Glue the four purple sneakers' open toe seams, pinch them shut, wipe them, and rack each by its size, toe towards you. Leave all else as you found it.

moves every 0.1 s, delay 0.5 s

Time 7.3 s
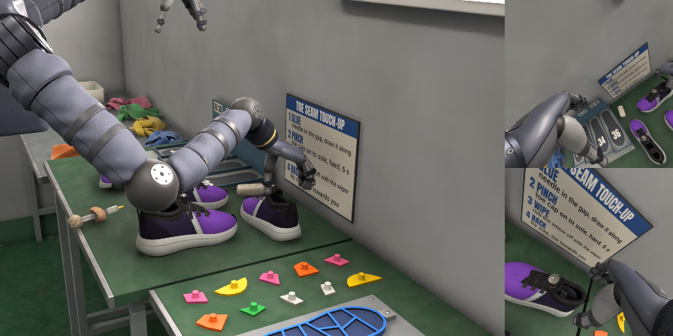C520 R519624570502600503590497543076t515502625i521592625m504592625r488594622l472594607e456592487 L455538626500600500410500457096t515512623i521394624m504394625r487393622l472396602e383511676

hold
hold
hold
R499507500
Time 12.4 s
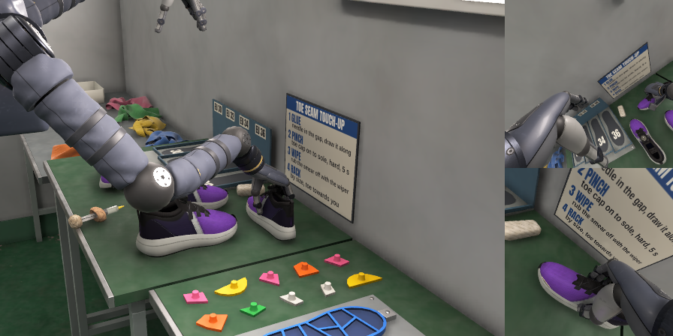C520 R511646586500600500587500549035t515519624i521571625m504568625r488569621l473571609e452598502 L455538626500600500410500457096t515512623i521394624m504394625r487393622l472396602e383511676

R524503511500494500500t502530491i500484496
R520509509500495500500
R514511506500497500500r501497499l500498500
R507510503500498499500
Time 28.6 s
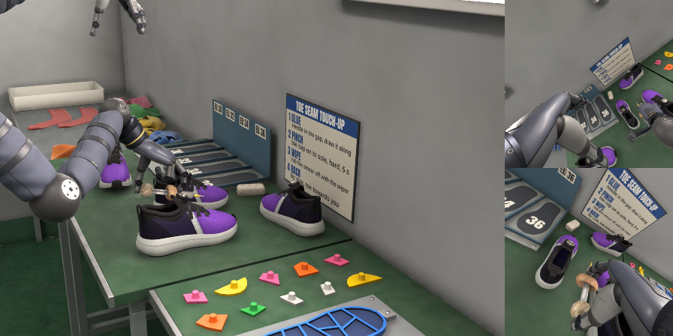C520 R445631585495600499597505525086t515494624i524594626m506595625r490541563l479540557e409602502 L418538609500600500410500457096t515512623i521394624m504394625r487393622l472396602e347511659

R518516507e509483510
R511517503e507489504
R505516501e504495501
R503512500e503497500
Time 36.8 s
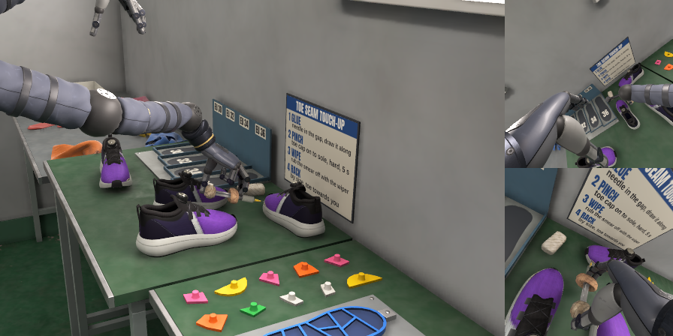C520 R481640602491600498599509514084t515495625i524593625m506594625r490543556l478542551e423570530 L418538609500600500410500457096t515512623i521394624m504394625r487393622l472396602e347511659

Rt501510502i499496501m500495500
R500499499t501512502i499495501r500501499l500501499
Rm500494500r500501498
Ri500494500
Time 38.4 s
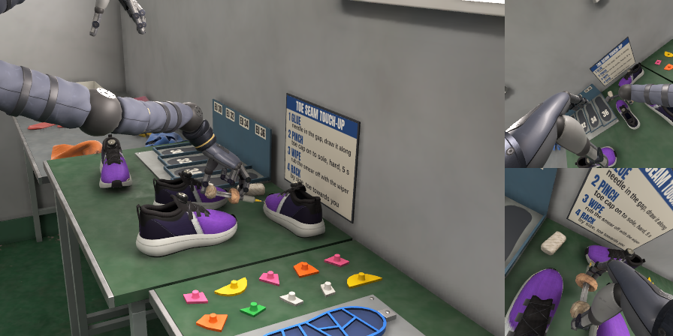C520 R481640601491600498599509514083t515495625i524593625m506594626r490543556l478542551e423570530 L418538609500600500410500457096t515512623i521394624m504394625r487393622l472396602e347511659

hold
Rt501512501i500494500m500494500
R500501499t501510501i500495500m500495500
Rt500509501
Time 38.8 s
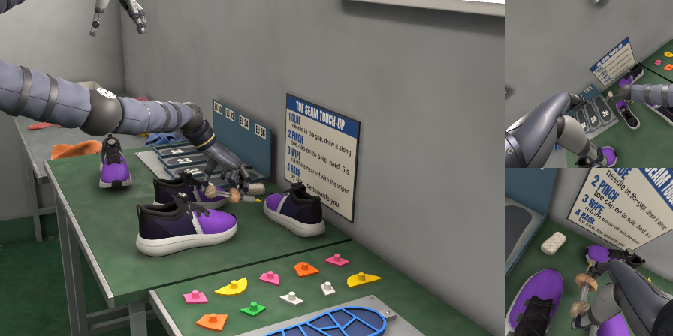C520 R481640602491600498599509514083t515495625i524593626m506594626r490543556l478542551e423570530 L418538609500600500410500457096t515512623i521394624m504394625r487393622l472396602e347511659

Rt500508501i499496500m499496500
hold
Rt500507501l501500501
Ri500497501m500497500r500500501
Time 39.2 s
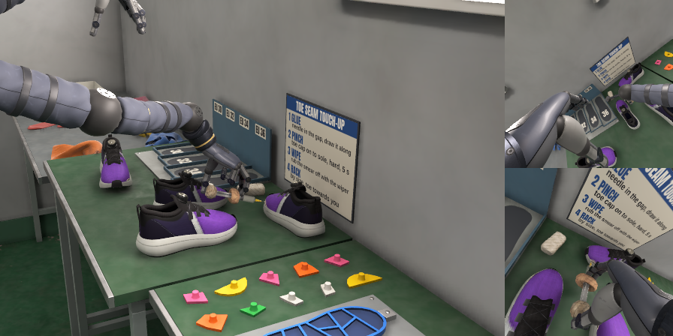C520 R481640602491600498599509514083t515496625i524593626m506594626r490543556l478542551e423570530 L418538609500600500410500457096t515512623i521394624m504394625r487393622l472396602e347511659

R501500498
R502500497
Rr500499501l500499501
Rt499507501
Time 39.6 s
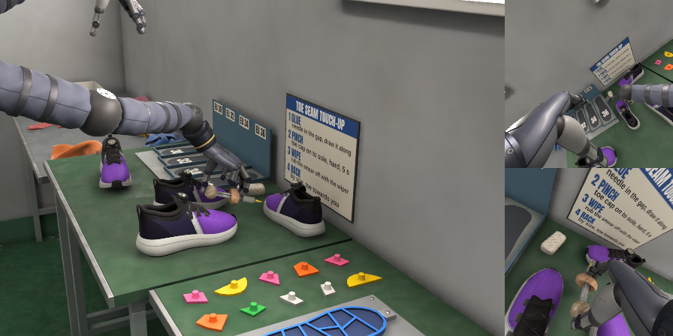C520 R481640601491600498599509514083t516495624i524593625m506594626r490543556l478542551e423570530 L418538609500600500410500457096t515512623i521394624m504394625r487393622l472396602e347511659

hold
hold
R500500500t500511502i500495500m500495500
R501500500t501515502i500493500m500493500r499501499
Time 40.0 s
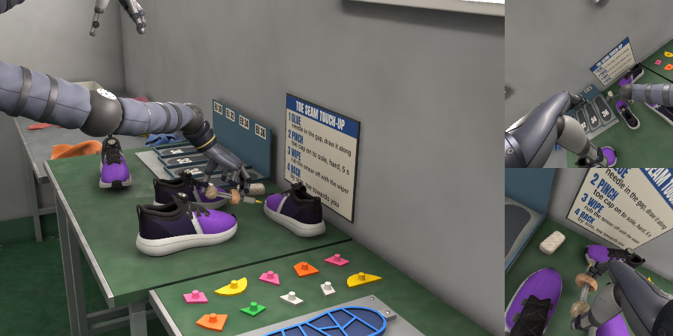C520 R482641601491600498599509514084t516495624i524593626m506594626r490543557l479542552e423570529 L418538609500600500410500457096t515512623i521394624m504394625r487393622l472396602e347511659

Rl500501499
Rr500501498
hold
Rt500515502l500500499
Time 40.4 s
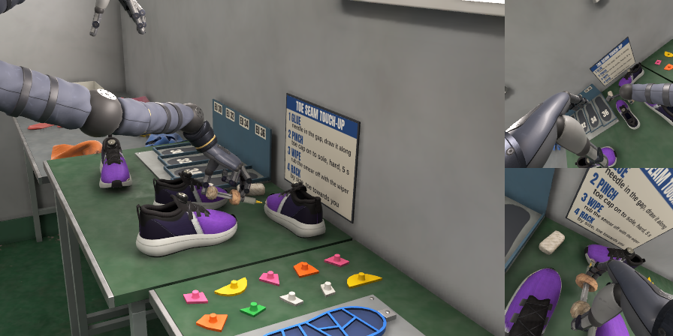C520 R482641601491600498599509514084t515495624i524593626m506594626r490542558l478541553e424570529 L418538609500600500410500457096t515512623i521394624m504394625r487393622l472396602e347511659

Rt500514502
R500500499t500512502i499495501m500495500
R500500498t500510502m500496500
Rt500509501i499496501
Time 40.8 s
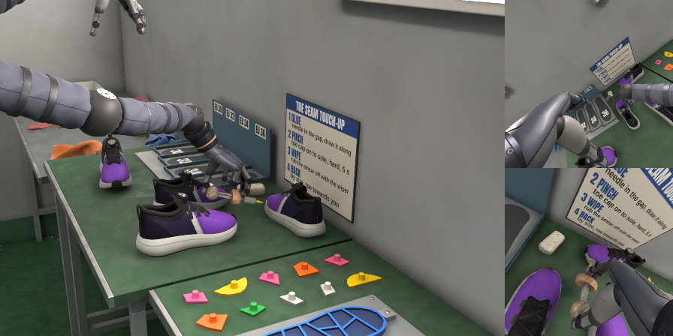C520 R482641601491600498599509514083t515495624i524593625m506593626r490543557l478541552e423570530 L418538609500600500410500457096t515512623i521394624m504394625r487393622l472396602e347511659

Rt500508501i500496500
Rl501500500
Rt500507501m500497500r500500501l501500501
R500499500t501509501m500496499
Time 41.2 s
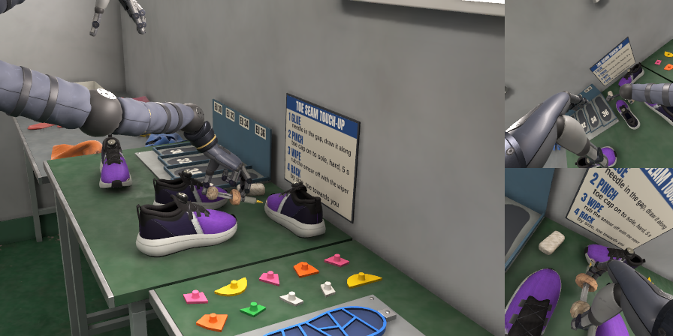C520 R482641600491600498599509514083t515495625i524593625m506593626r490543556l478541551e423570529 L418538609500600500410500457096t515512623i521394624m504394625r487393622l472396602e347511659

R501499500t501514502i499494501m500493500
R502499501t501516502i499493501r499500500
Ri499492501m500492500r499500499l500500499
R500499500
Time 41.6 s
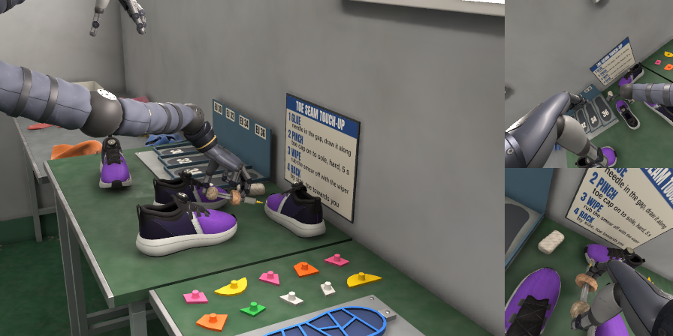C520 R482641600491600498599509514083t515495624i524593625m506593626r490543556l478541551e424570529 L418538609500600500410500457096t515512623i521394624m504394625r487393622l472396602e347511659

hold
hold
hold
hold
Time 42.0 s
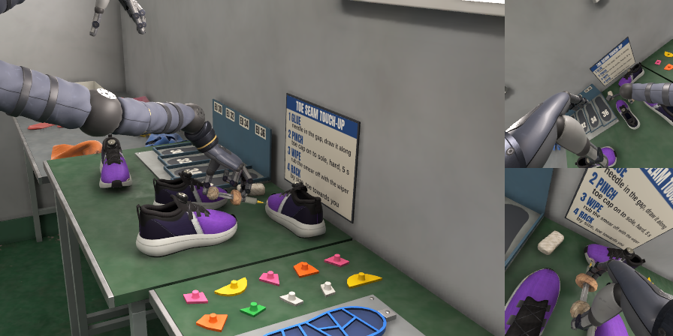C520 R483641600491600498599509514082t515496625i523593626m506593626r490543557l478541552e423570529 L418538609500600500410500457096t515512623i521394624m504394625r487393622l472396602e347511659

hold
R501500498
R502500496t499513501i500494500m500494499r500501499
Rt499511501i500495500m500495500e503497497
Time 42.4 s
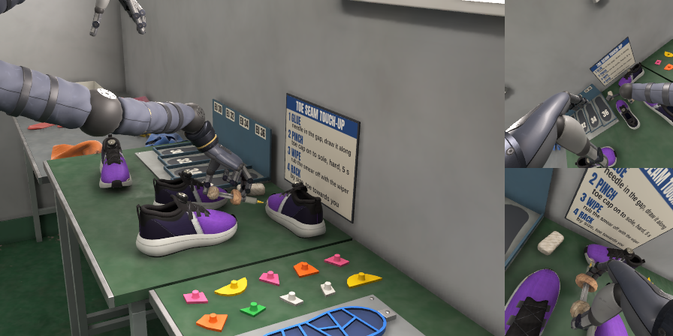C520 R483640600491600498599509514082t515496625i523592626m506593626r490543556l478541551e424570529 L418538609500600500410500457096t515512623i521394624m504394625r487393622l472396602e347511659

R500500499t499509501i500496500m500496500
hold
Rt501508501i500496500m500496500
Rt501507501r500499501
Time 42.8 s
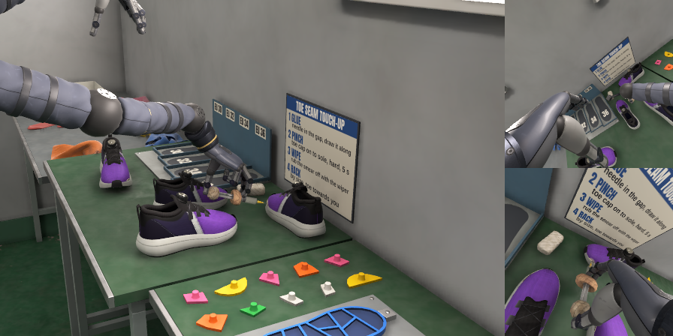C520 R483640600491600498599509514081t515496625i523592626m506593626r490543556l478541551e424570529 L418538609500600500410500457096t515512623i521394624m504394625r487393622l472396602e347511659

Ri500497500l501500501
Rm500497500
Rt500507501r500500501
Rt500512502i500494501m500495500
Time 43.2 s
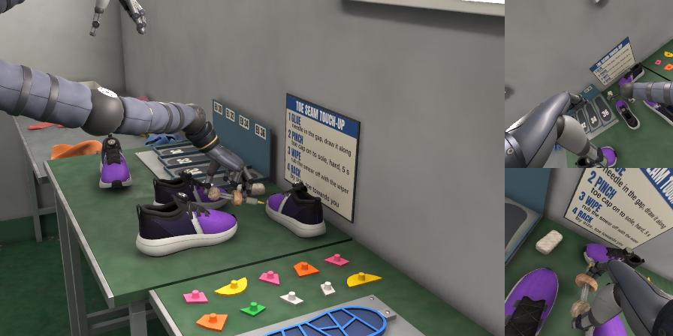C520 R483641599491600498599509514082t514496624i524592625m506593626r490543556l478541551e424569528 L418538609500600500410500457096t515512623i521394624m504394625r487393622l472396602e347511659

R500500499t500514502i499493501m500493500
Rt500515502r500501499
Rl500500499
Rt500514501i500493500
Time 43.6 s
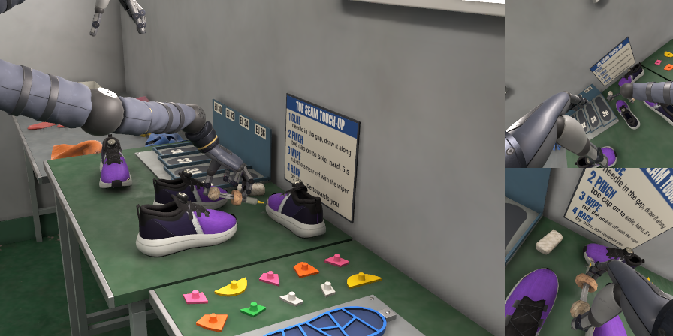C520 R483641599491600498599509514082t515496624i524592625m506593626r490542557l479541552e424569528 L418538609500600500410500457096t515512623i521394624m504394625r487393622l472396602e347511659

hold
hold
R501499499t500512501i500494500m500494499r500500499
Rt500510501m500495499
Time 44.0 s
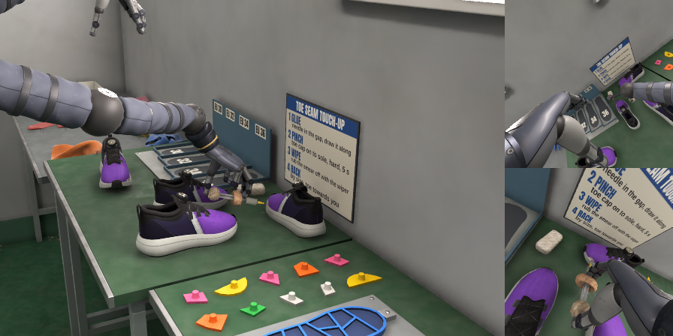C520 R483641599491600498599509514081t515496625i524592625m506593626r490543557l479541552e425569528 L418538609500600500410500457096t515512623i521394624m504394625r487393622l472396602e347511659

R501500499t500509502i499495501m500495500
Rt501509501i499496501m500496500
R500500499t501508501m500497500r500500501
Ri500497500l500500501
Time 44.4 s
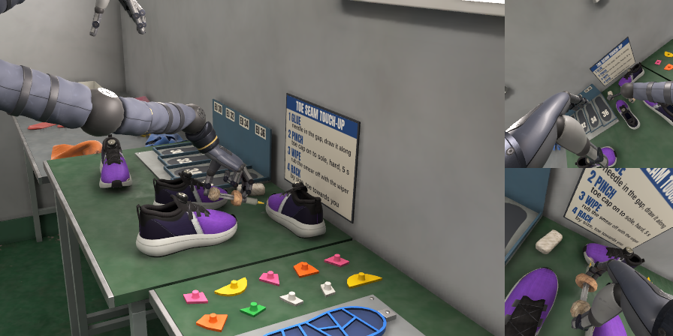C520 R483641599491600498599509514081t515496624i524592625m506593626r490543556l478541551e425569528 L418538609500600500410500457096t515512623i521394624m504394625r487393622l472396602e347511659

Rt500507501
Rr500499501
Rl501500501
Rr500499501
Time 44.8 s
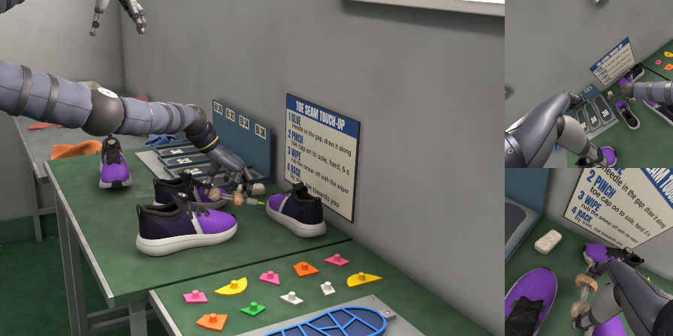C520 R484641599491600498599509514081t515496624i524592626m506592625r490543556l478541551e425569528 L418538609500600500410500457096t515512623i521394624m504394625r487393622l472396602e347511659

Rt500509501i500496500m500496500
R501500498t500514502i499493501m500493500
R502500497t500515502r500501499l500500499
Rt500516502i499492501
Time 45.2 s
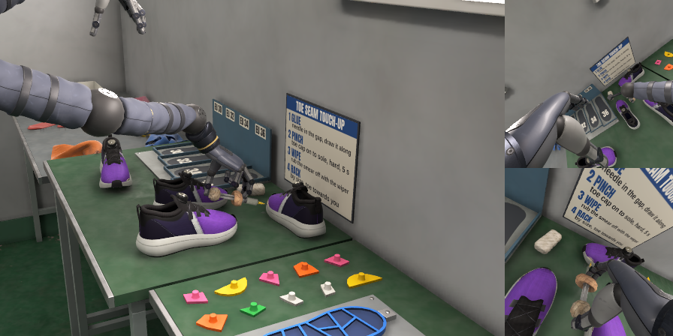C520 R484641599491600498599509514082t515496624i524592625m506593625r490542557l478541552e425569528 L418538609500600500410500457096t515512623i521394624m504394625r487393622l472396602e347511659

Rr500501498
hold
hold
R500500499t500513501i500493500
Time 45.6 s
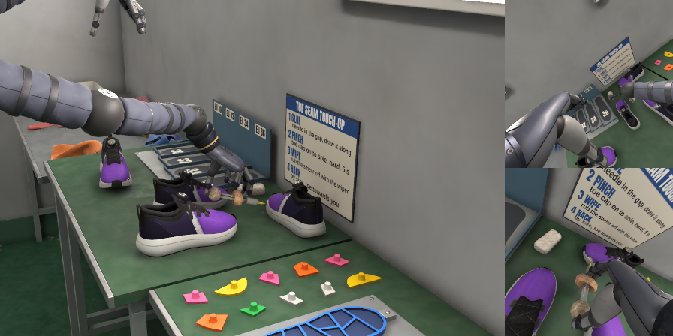C520 R484641598491600498599509514081t515496624i524592625m506592625r490542558l479541552e425569527 L418538609500600500410500457096t515512623i521394624m504394625r487393622l472396602e347511659

R501500498t500511501i500494500m500494500
Rt500509501i500495500m500495500
hold
Rt501509501i500496500m500496500
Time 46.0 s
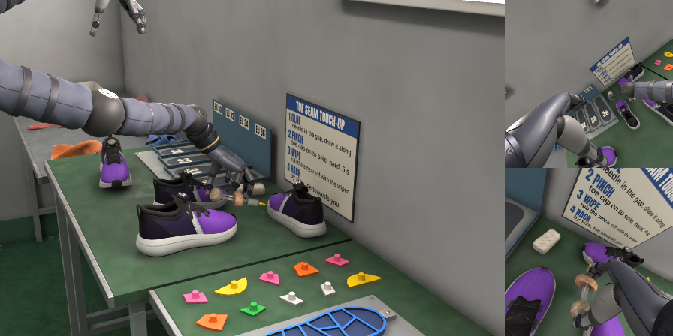C520 R484641598491600498599509514080t515497625i524592626m506592626r490543556l478541551e425569527 L418538609500600500410500457096t515512623i521394624m504394625r487393622l472396602e347511659

Rt501508501r499500500
Ri500497500m500497500r499500501
Rt500508501l500500501
hold
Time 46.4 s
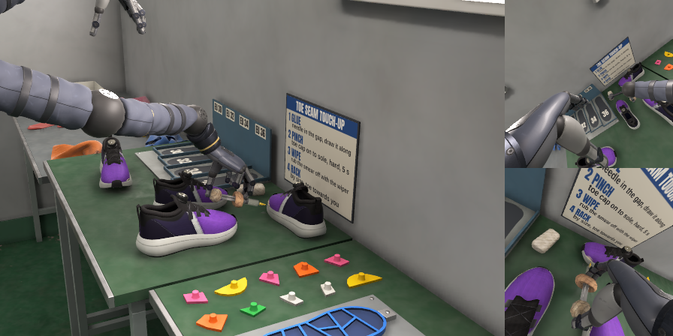C520 R485641597491600498599509514080t515496624i524591625m506592626r490543556l478541551e425569527 L418538609500600500410500457096t515512623i521394624m504394625r487393622l472396602e347511659

Rt500507501r500499501
Rt500506501m500497500r500499501l501499501
R499500500r500499502l501499502
R497499499t500505501i499497501m500498500
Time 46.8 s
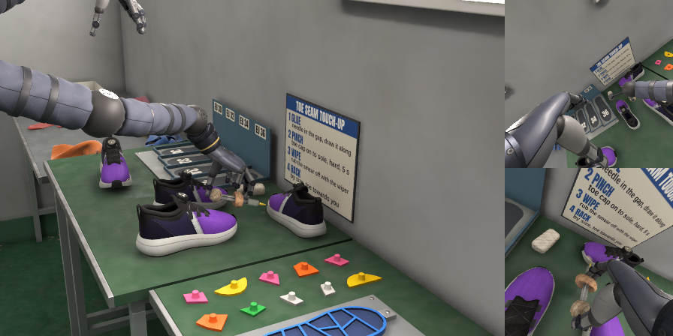C520 R485641597491600498599509514081t516496624i524591625m506592626r490543557l478541551e425569527 L418538609500600500410500457096t515512623i521394624m504394625r487393622l472396602e347511659

R493497498r500500502
R489495497
R490496497i500498500l501500501
hold
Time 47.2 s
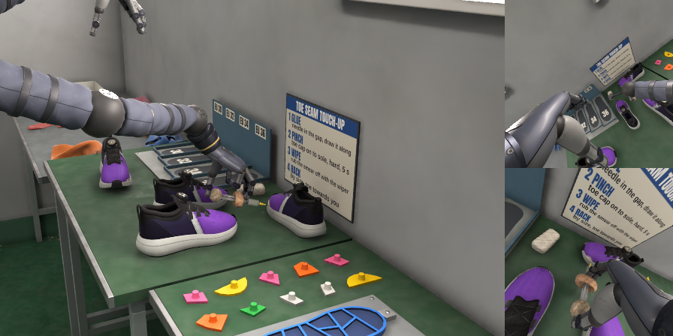C520 R485641597491600498599509514081t515496624i524592625m506592626r490542558l478541553e425569527 L418538609500600500410500457096t515512623i521394624m504394625r487393622l472396602e347511659

hold
Rr500499501
hold
R499497500
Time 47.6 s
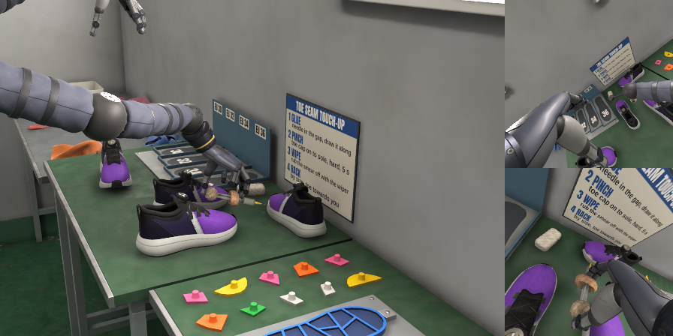C520 R482640597491600498599509514081t515496624i524592626m506592626r490542560l478540554e427570523 L418538609500600500410500457096t515512623i521394624m504394625r487393622l472396602e347511659

R497493499
R495487497
R492480494
R489472491
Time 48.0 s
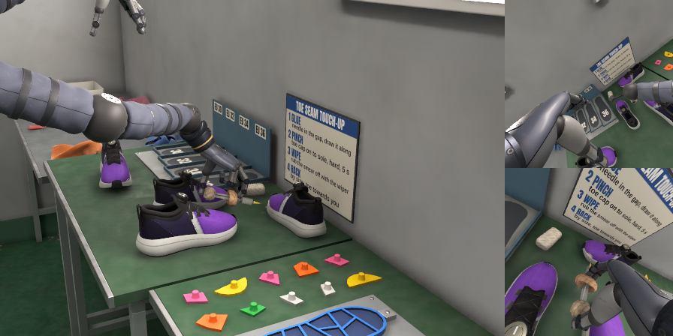C520 R481639596491600498599509514081t515496624i524592625m506592626r490541561l479540555e428570522 L418538609500600500410500457096t515512623i521394624m504394625r487393622l472396602e347511659

R486466487e515489475
R482465482e515488471
R478466478e513489470
R476469475
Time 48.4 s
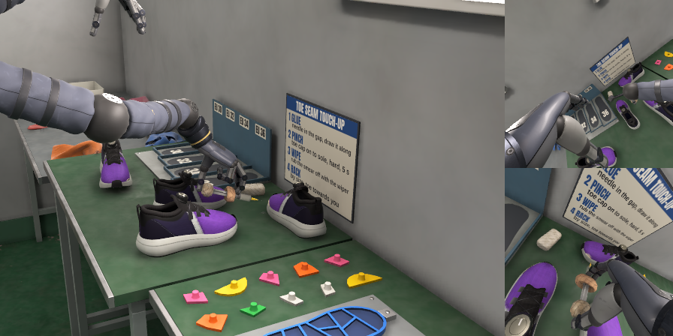C520 R479636596491600498599509514081t515496624i524592625m506592626r490541561l479540555e429570520 L418538609500600500410500457096t515512623i521394624m504394625r487393622l472396602e347511659

R473474472
R473480472
R475485474
R481490479
